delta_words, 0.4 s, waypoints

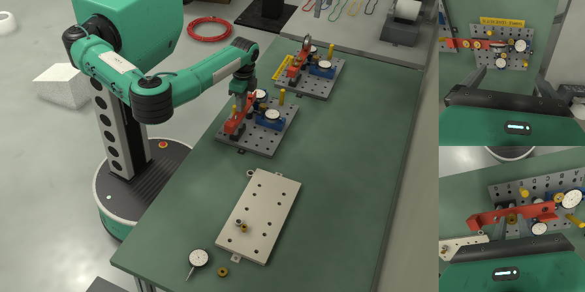R 71 892 1088, 0 100 0, 43 0 90, 25. L 392 755 1499, 0 100 0, 53 0 85, 110. Base. Camera 1028, 0 71 71, 100 0 0

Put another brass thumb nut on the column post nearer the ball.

R down 10 tipaway 0 close 11 L right 0 B500500500
